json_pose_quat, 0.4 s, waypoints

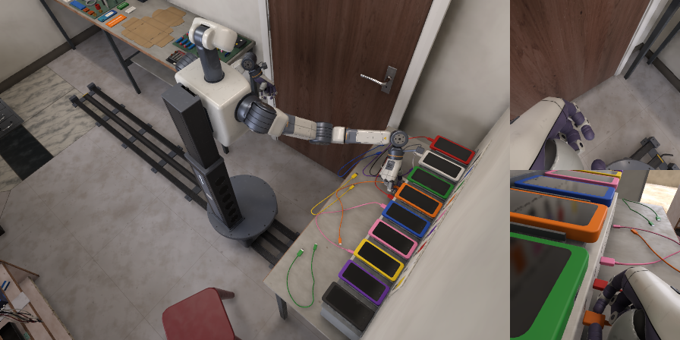R 381 -710 822, -1 -50 -87, -100 0 1, 4, tips 16 34 106, 18 61 109, 7 45 63, -10 43 56, -22 41 51. L 365 64 866, -51 -44 -74, -86 21 46, 14, tips 17 -26 106, 17 -67 108, 7 -43 74, -10 -40 66, -21 -39 60. Base. Camera -451 -867 2104, 31 45 -84, 72 -69 -10
{"right": {"position": [0.381, -0.710, 0.822], "rotation": [0.186, 0.685, -0.682, 0.178], "gripper": 0.004, "thumb": [0.016, 0.034, 0.106], "index": [0.018, 0.061, 0.109], "middle": [0.007, 0.045, 0.063], "ring": [-0.010, 0.043, 0.056], "little": [-0.022, 0.041, 0.051]}, "left": {"position": [0.365, 0.064, 0.866], "rotation": [0.360, 0.629, -0.689, -0.009], "gripper": 0.014, "thumb": [0.017, -0.026, 0.106], "index": [0.017, -0.067, 0.108], "middle": [0.007, -0.043, 0.074], "ring": [-0.010, -0.040, 0.066], "little": [-0.021, -0.039, 0.060]}, "base": [0.000, 0.000, 0.000]}

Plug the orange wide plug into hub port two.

{"right": {"position": [0.379, -0.709, 0.822], "rotation": [0.186, 0.685, -0.682, 0.177], "gripper": 0.015, "thumb": [0.016, 0.025, 0.106], "index": [0.017, 0.069, 0.107], "middle": [0.007, 0.044, 0.068], "ring": [-0.010, 0.043, 0.059], "little": [-0.022, 0.041, 0.054]}, "left": {"position": [0.365, 0.063, 0.867], "gripper": 0.015, "thumb": [0.017, -0.026, 0.107], "middle": [0.007, -0.043, 0.075], "little": [-0.021, -0.039, 0.059]}}
